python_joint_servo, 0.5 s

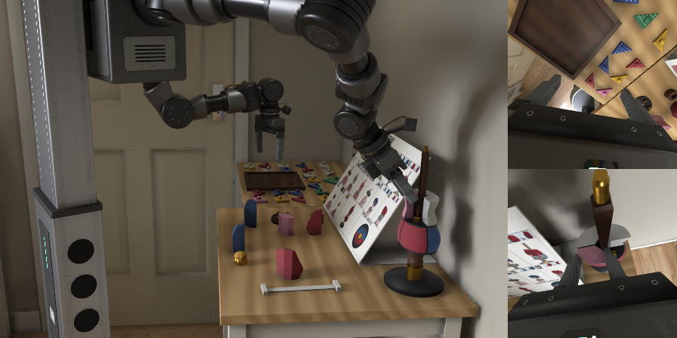R joints 77 76 -115 111 -30 -45 135, 474 -543 203, 53 -28 -80, -47 -88 0, 42. L joints 28 -7 -13 77 1 -106 14, 571 134 141, 0 0 -100, 0 -100 0, 110. Torso joints 886. Base. Camera -397 -1294 556, 52 81 -26, 84 -53 1
right.servo_j([1.349, 1.330, -2.004, 1.938, -0.516, -0.779, 2.358])
right.gripper.move(0.042)
left.servo_j([0.491, -0.117, -0.219, 1.346, 0.012, -1.849, 0.236])
left.gripper.move(0.110)
torso.move(0.886)
base.move(0.000, 0.000, 0.000)

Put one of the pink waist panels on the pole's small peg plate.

right.servo_j([1.349, 1.331, -2.004, 1.938, -0.515, -0.779, 2.357])
right.gripper.move(0.057)
